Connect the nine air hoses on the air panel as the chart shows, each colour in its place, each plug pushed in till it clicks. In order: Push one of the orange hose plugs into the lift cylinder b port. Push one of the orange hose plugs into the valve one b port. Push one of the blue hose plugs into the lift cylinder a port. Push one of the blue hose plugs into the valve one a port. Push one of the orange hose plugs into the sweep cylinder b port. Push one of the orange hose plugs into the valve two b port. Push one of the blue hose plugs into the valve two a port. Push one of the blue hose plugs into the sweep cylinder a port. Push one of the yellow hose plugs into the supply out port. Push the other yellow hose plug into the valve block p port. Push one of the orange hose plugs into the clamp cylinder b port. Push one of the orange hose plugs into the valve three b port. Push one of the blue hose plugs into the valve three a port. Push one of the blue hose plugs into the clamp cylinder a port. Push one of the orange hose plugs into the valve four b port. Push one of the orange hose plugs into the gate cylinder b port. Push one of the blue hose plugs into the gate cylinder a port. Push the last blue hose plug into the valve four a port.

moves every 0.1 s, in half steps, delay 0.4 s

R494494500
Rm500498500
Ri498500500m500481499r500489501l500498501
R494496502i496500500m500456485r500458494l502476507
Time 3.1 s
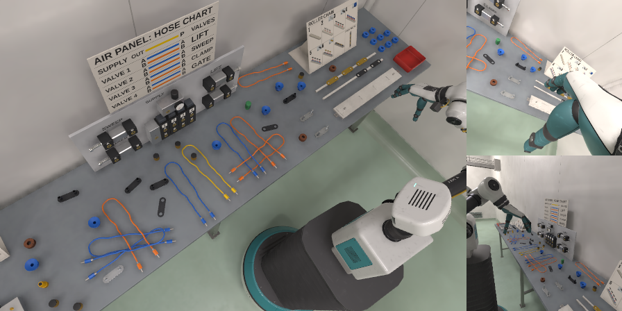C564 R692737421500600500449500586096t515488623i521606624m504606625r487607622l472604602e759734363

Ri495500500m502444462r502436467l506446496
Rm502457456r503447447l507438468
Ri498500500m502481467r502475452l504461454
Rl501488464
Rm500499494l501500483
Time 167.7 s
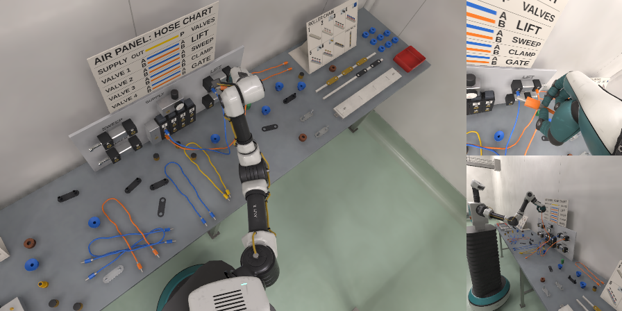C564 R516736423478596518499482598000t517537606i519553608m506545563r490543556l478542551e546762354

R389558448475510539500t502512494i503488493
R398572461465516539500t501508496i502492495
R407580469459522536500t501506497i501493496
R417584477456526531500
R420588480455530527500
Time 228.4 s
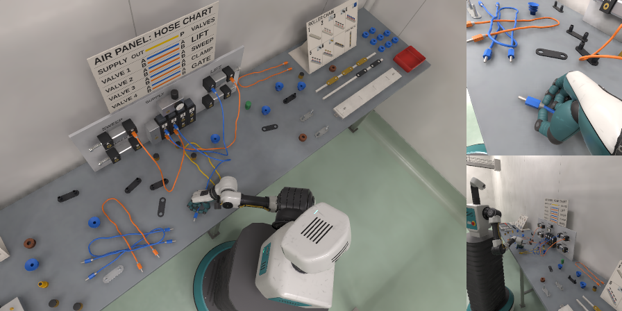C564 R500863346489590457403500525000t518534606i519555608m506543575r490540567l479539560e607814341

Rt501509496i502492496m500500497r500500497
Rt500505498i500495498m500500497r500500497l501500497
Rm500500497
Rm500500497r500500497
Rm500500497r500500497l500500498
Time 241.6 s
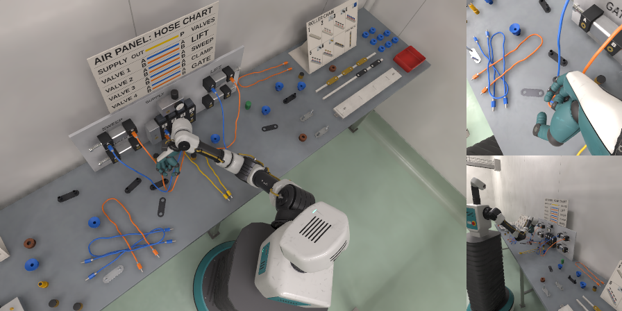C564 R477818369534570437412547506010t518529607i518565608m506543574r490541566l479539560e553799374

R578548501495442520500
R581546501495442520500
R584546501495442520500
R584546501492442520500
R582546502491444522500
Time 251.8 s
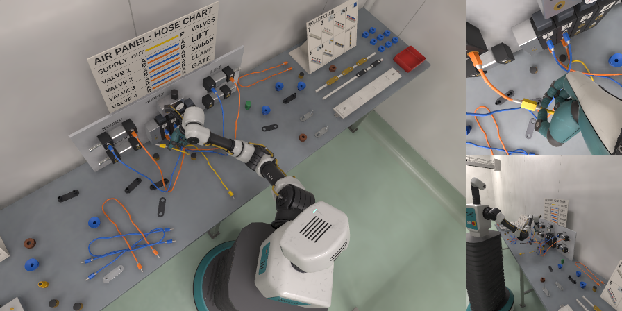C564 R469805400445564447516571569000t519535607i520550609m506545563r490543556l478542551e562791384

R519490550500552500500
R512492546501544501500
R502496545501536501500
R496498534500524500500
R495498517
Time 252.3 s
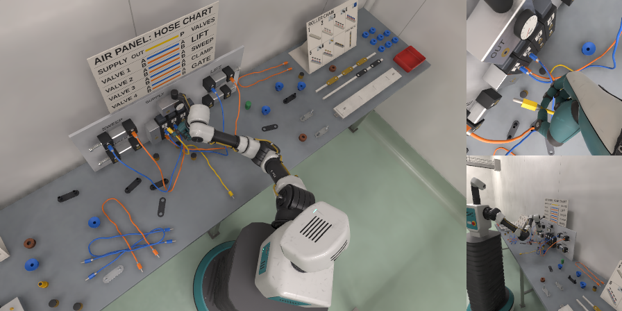C564 R474803414427565478547571552000t518535607i520550609m506545563r490543556l478542551e567787388

hold
hold
hold
hold
hold
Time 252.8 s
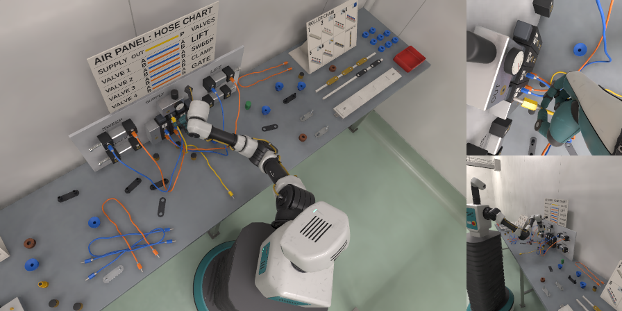C564 R473803422424565492556571543000t518535607i520550609m506545563r490543556l478542551e564788387

R503496497
hold
hold
hold
R496502504
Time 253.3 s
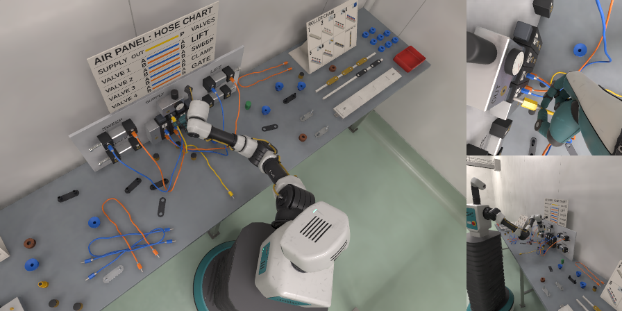C564 R474803422424565492556571544000t518535607i520550609m506545563r490543556l478542551e564788387

R490508510
R488512513
R489510512
R490506510
R490500510
R492498509
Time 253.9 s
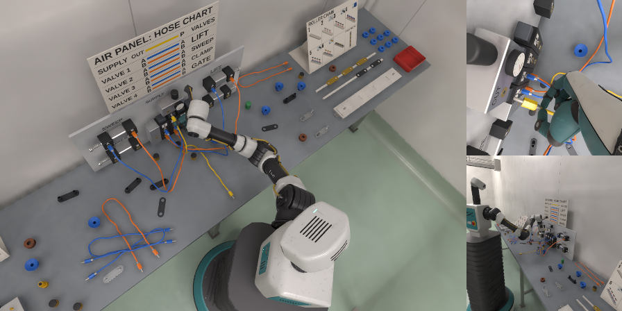C564 R472805424424565491556571544000t518535607i520550609m506545563r490543556l478542551e562789386

R492498509
R493496507
R495496506
hold
Rt500508496i501491494
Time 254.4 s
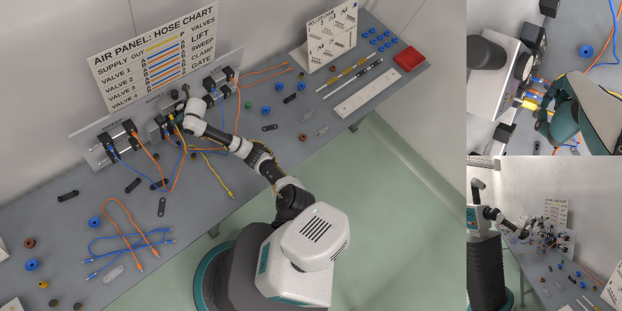C564 R470806427424565491556571544000t518535607i520550609m506545563r490543556l478542551e558789384

Rt500509495i501490493
Rt500511494i502489492
Rt500512494i502488491
R500492500t501514492i503486489
R501486501t501515492
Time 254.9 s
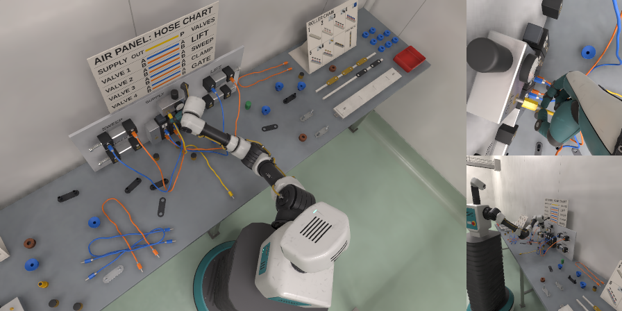C564 R470806428424565492556571544000t518535607i520550609m506545563r490543556l478542551e556789384

R504480504
R504476504
R503478506
R499486507
R495492509
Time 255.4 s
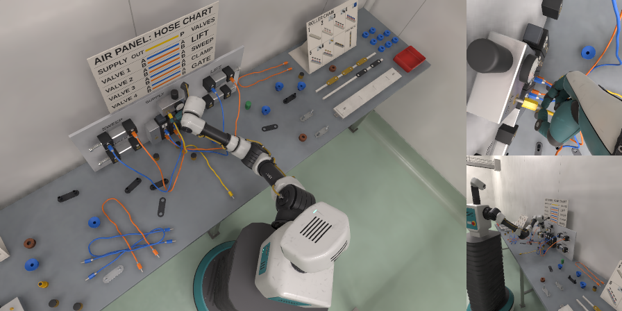C564 R470805428424565492556571544000t518535606i519550608m506545563r490543556l478542551e557788384

R492496509
R492494509501502501500
R492494512
R491494513
R489494515
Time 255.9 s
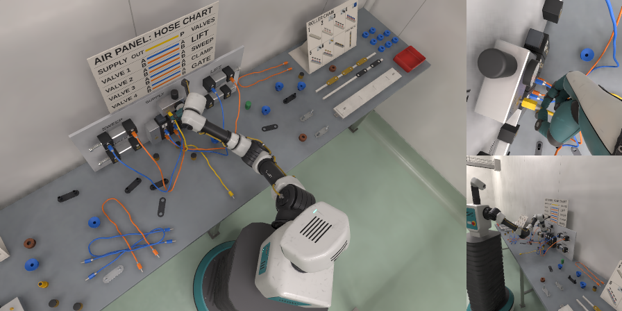C564 R470803430424565491556571544000t518535607i519550608m506545563r490543556l478542551e555787385

R489494515
hold
R496494507
R500494503
R501494499
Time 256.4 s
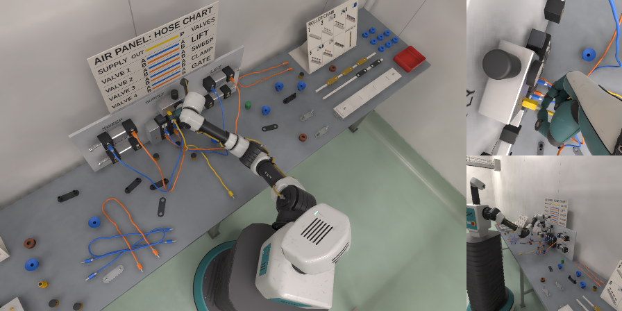C564 R469803431424565492556571543000t518535607i519550608m506545563r490543556l478542551e553787384

R504494496
hold
hold
hold
Rt501513493i503488491m500500501r500500501l500500501
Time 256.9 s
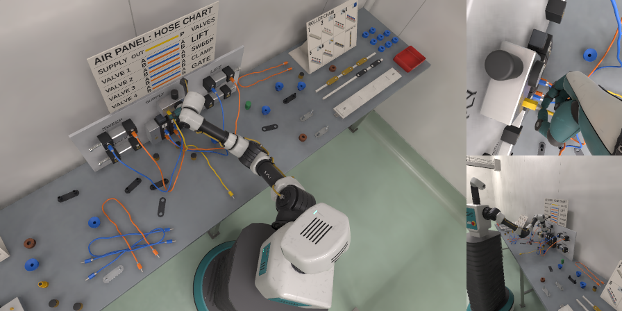C564 R468803431424564492556571543000t518535607i519550608m506545563r490543556l478542551e554787385

R503494497t500506497i501498496m500501503r499500503l500500503
Rt499497500i499510499m500497507r500498508l501498506
Rt499493501i498514499m500497508r500497508
Rt499492502i498514500m500499508r500498506
Rt500494500i499508500r500499503l500500502
Rt500499499i500502500m500500502r500500502l500500502
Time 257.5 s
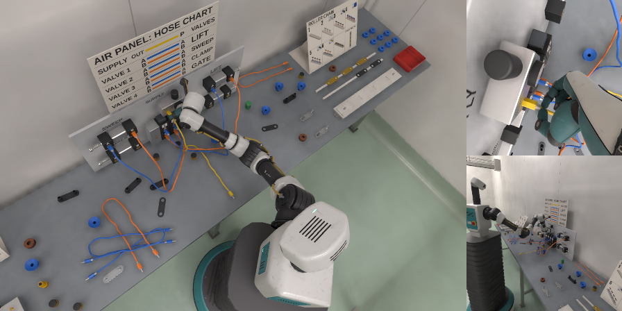C564 R469803431424564492556571543000t518535606i519553608m506545566r490542559l478541553e554787385

Rm500500501
R508490497
R524478498l501500501
R541468491501496499500
R553466481501492499500
R550470467504478496500l500499501
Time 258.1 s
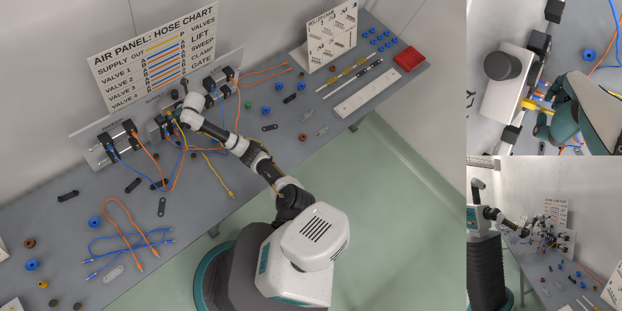C564 R469803431424564492556571543011t517529606i518566607m506543574r490540566l478540558e555787385

R537472460510462493500
R518476454511446491500
R504478446510440493500
R498480441507438495500
R496480439506436497500
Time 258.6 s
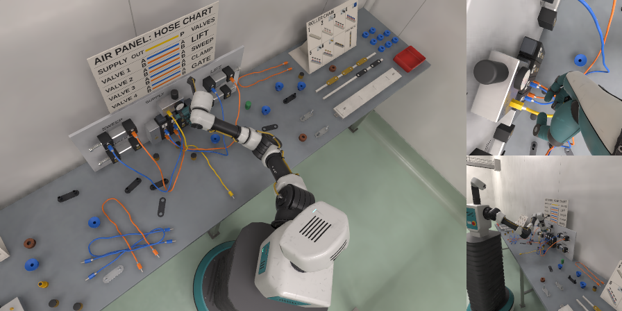C564 R479797427426566487553569550010t517529606i518565607m506543574r490540566l479539559e572778394

R498484443501436499500
R499490445497436500500
R502496448494438500500
R507500449494438503500
R509506452494438503500
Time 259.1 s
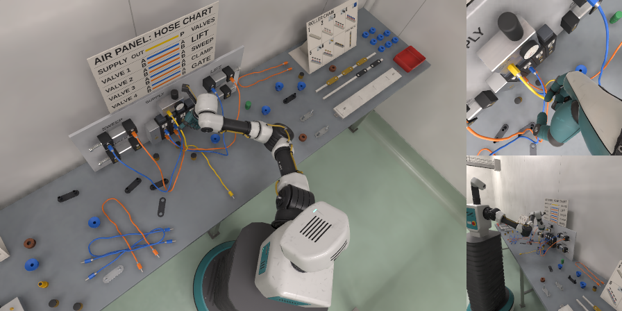C564 R480793413443571459524562574010t517529606i518565607m506543574r490540566l479539560e577771398

R514514456496438504500
R517526458496436507500
R521536462496438510500
R527546468496438513500
R531554472498440514500
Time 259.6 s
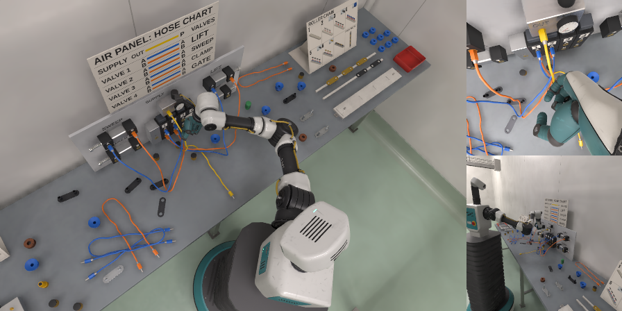C564 R483793401470568434484565574010t517529606i518565607m506543574r490540566l479539560e580766400

R534560475499440518500
R539562476501440520500
R543564477499440521500
R547566476501442523500
R553566475501442525500
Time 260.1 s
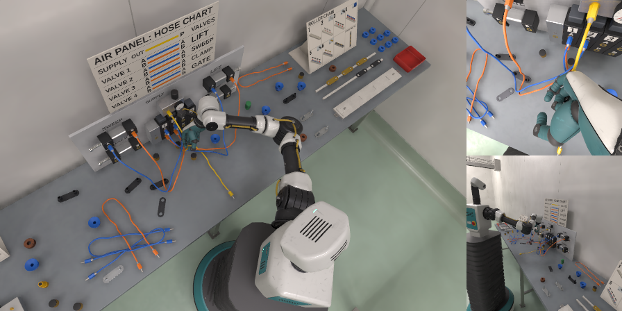C564 R491806392504565424441562551010t517529606i518565607m506543574r490540566l479539560e585763400

R557566477501444525500
R561566475501442528500
R564566472503444530500
R567564472503444530500
R570562472503446530500
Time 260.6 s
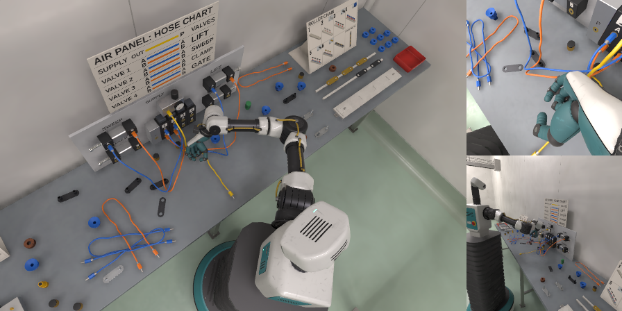C564 R504822387526568431414548515010t517529606i518565607m506543574r490540566l479539560e590761400

R571560473503446532500
R573560475506446535500
R564554478506452535500
R552546480506458535500
R535536486507466531500
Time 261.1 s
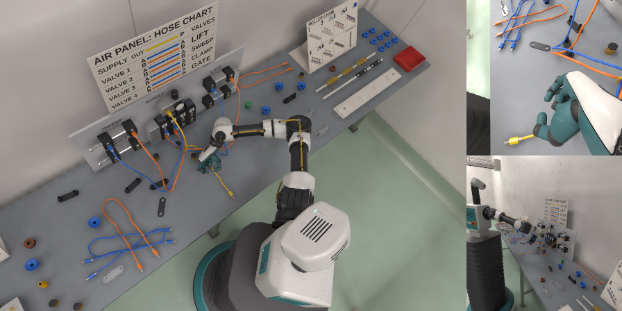C564 R518837382536576445407528477010t517529606i518565607m506543574r490540566l479539560e595759400

R522526491507474528500
R511516494506482520500
R503506497503492511500
hold
hold
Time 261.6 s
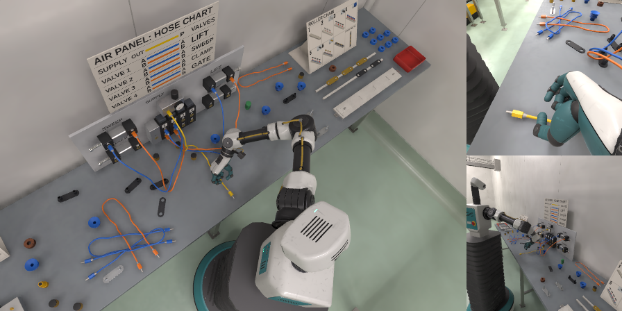C564 R531850378529588462417503445010t517529606i518565607m506543574r490540566l479539560e598759399

hold
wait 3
R499498499
hold
hold
hold
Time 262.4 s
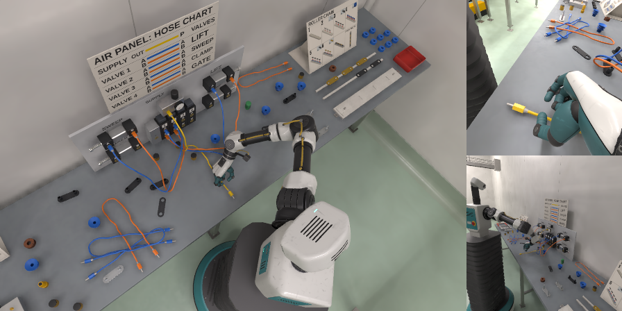C564 R532851378525590464419500442010t517529606i518565607m506543574r490540566l479539560e598759399

R505508488500498500500t500502500i500499500
R513522480t501506498i501495498m500500498r500500498l500501498
R519532471500498500500t500502499i500498499m500501500r500500499l500500499
R519534471501498499500t501506498i501494498m500500498r500500498l500501498
R513534477t499498501i499501501m500500501r500500501l500500501
R507532487500498500500m500500501
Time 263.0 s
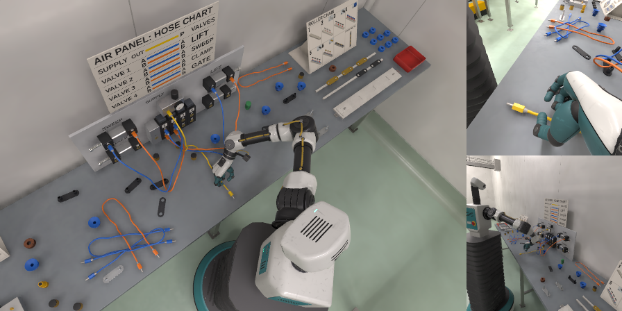C564 R533853377526590464419500441008t518531606i518564607m506543574r490540566l479539560e600762398

R503526494i499503502
R500520497t500498501
R500510497l501500500
hold
R499500499
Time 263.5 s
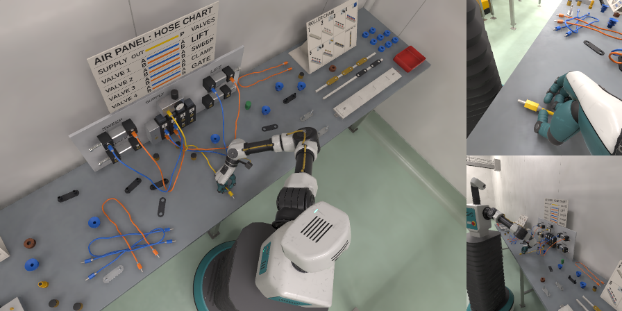C564 R536862373526590465420500440007t517531606i518563607m506544574r490540566l478539559e604774392

hold
hold
Rt500505500i501495500
hold
hold
Ri500495500
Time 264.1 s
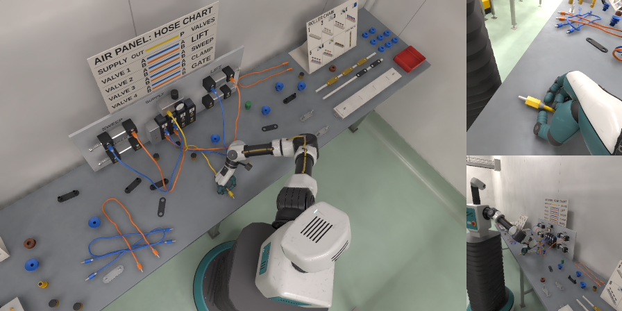C564 R536863373526590465420500440008t518531606i518563608m506544574r490540566l479539559e605776390

hold
Rt499497500i500496500
Rt499496500
Rt500503498i501496498m500500499r500500499l500500499
Rt501509496i502492495m500500497r500500497l500500497
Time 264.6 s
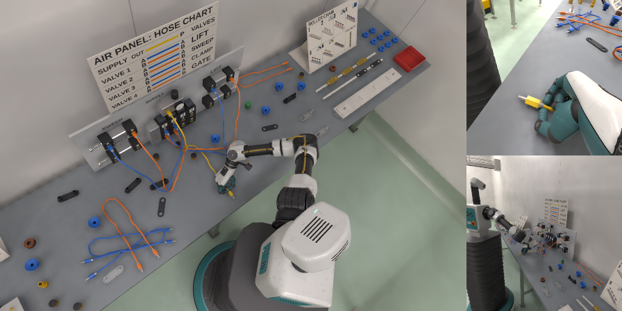C564 R536863373526590465420500440000t518535606i519556608m507544574r490540566l479539559e605776390

Rt501514494i502489493
Rt500509497i501493496m500500497r500500497
Rt500505499i500496499m500500497r500500497l501501498
Ri500495498m500500497l501501498
Rt501506498i501494497m500500497r500500497l501501498
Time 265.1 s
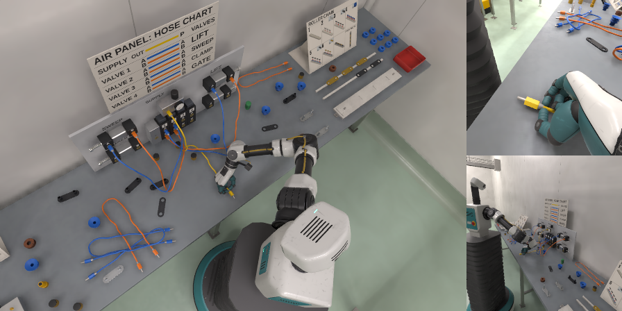C564 R536864373526590465420500440000t518536605i520553606m507544572r490540563l479539557e605776390

Rt501508497i501492496m500500497r500500497l500500498
Rt501509496i501491495m500500497l500500498
Rt501510495i502490494m500500497r500501497l500500498
Rt501512494i502489493m500500497l500501498
Rt502513493i503488492m500501498
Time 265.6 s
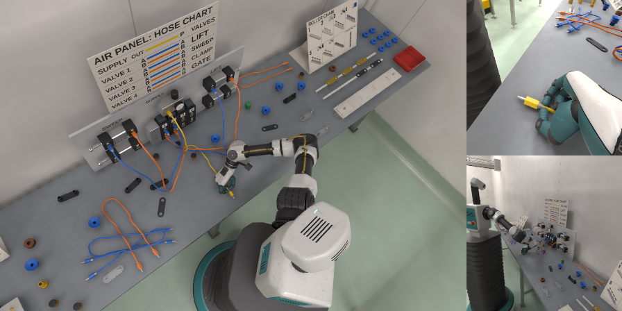C564 R536863373526590465420500440000t518537606i520554607m507544567r490540560l479540554e605776390

R499494499m500501498r499501499
R499486499l500501499
R499474499t501511494i502489494r499501499
R499464499t501507497i502493497r500501499
R500456497t500506497i501494497r500502499
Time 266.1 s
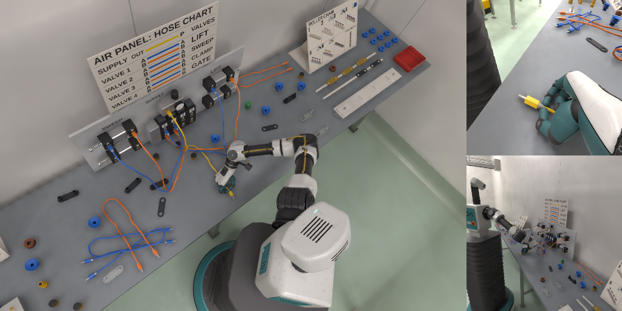C564 R536863373526590465420500440000t518537606i519553607m507545563r490541557l479541552e605776390

R500450497t500506497
R499458499
R499474499
hold
hold
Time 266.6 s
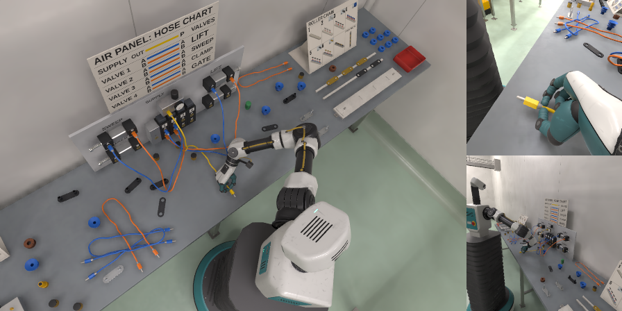C564 R536855373526590465420500440000t518537606i519553608m507545562r490543556l478542551e601761398

hold
hold
hold
R488490489498506493500
R478482480497514483500
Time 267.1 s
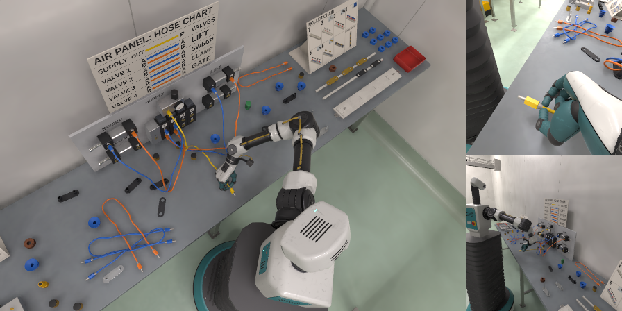C564 R536852373526590465420500440000t518537606i519553608m507545562r490543555l478542551e597754400

R466472472495522473500
R461468469496526469500
R451464468497532468500
R445462468502538466500
R438460470506544467500
R435462473509546470500t501507497i502493496
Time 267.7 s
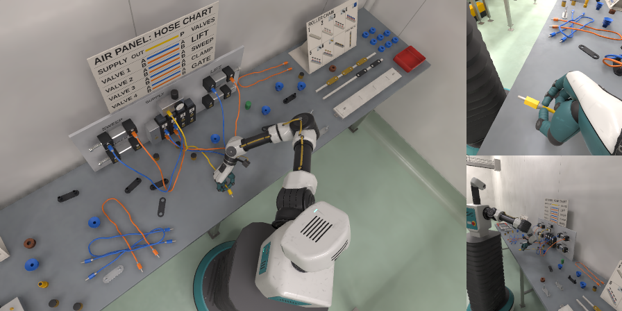C564 R531848368535584458414511450000t518537606i519553608m507545562r490543555l478542551e598759399

R431464474510552474500t501509496i502492495
R428466477513556480500t501510495i502491494
R431470480516558485500t501511494i501489493
R436474484517560491500t501513493i501488492
R443480488518560495500t502514492i503487492
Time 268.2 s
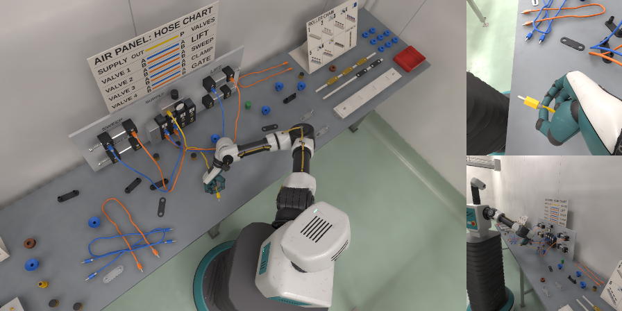C564 R519840362539577450408533478000t518537606i520553608m507545562r490543555l478542551e599774393

R450484492520560499500
R460484496518560501500
R467484500517560502500
R478484507517560502500
R482484511516560501500
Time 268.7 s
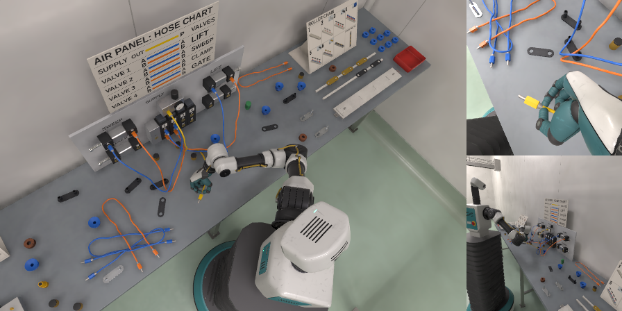C564 R503834359521581445413541527000t518537606i519553608m507545562r490543555l478542551e595796379

R487482518516560501500
R488478522514560499500
R487472529514560499500
R483466536514560502500
R475462542516560504500
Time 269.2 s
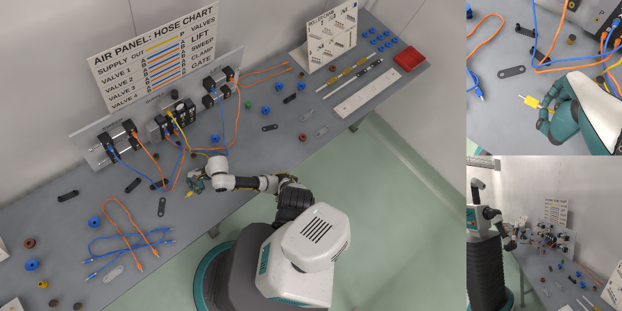C564 R496831361493588453438533571000t517537606i519553608m507545562r490543555l478542551e587814355

R466458548514560505500
R457456553513560507500
R447458560514558508500
R439468566513560509500
R430482569509560511500
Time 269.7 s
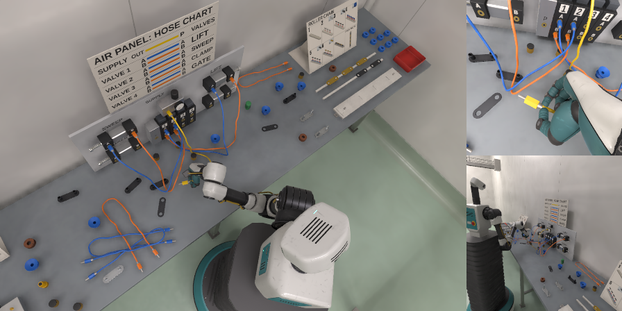C564 R490823370471591472480523595000t517537606i519553608m507545562r490543555l478542551e570820338

R426508571503562511500
R426536571498560509500
R435566570493560507500
R446586570492560506500
R463596567490556505500
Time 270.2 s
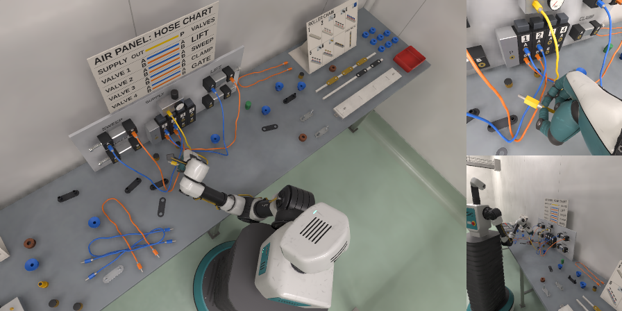C564 R474817388455589500532516594000t517537606i519553608m507545562r490543555l478542551e549815338

R477590560490546505500
R485572554492534503500
R488552546494524503500
R493526529497514500500
hold
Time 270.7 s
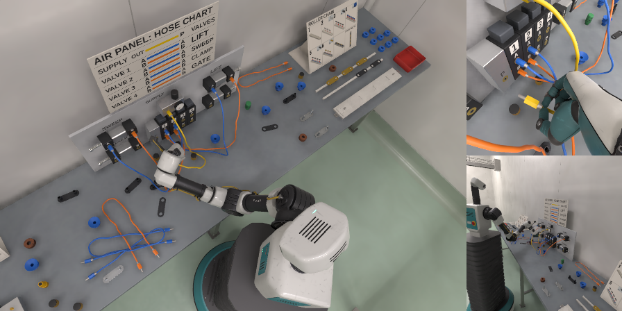C564 R462836405455588515569524568000t517537606i519553608m507545562r490543555l478542551e535807344

R503498500500500500500
Rt501510495i502490494
R501496499t501506497i501494497
hold
Rt501507497i501493496
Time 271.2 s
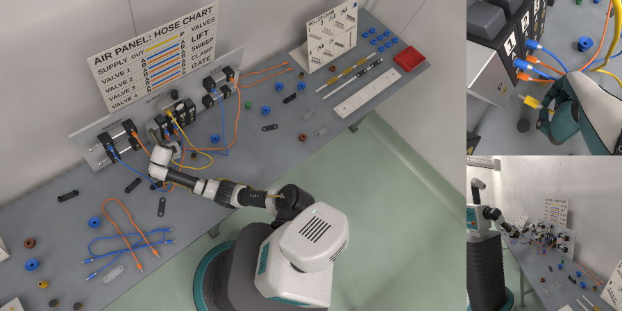C564 R460844412457588518576526559000t517537606i519553608m507545562r490543555l478542551e531802347

hold
hold
hold
R501496499
R496492504
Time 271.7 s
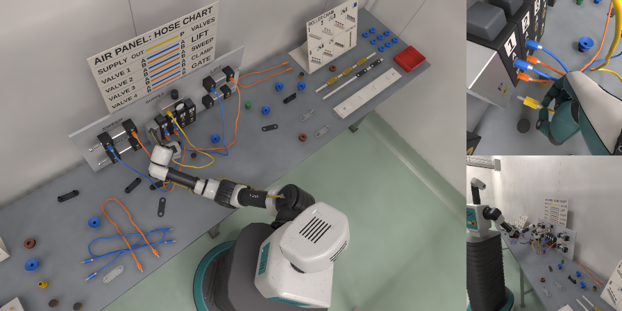C564 R460844412456588517576526560000t517537606i519553608m507545562r490543555l478542551e531802348

R491490513
R488488516
R488492516
R489492515t501508496
R492494512t501507497
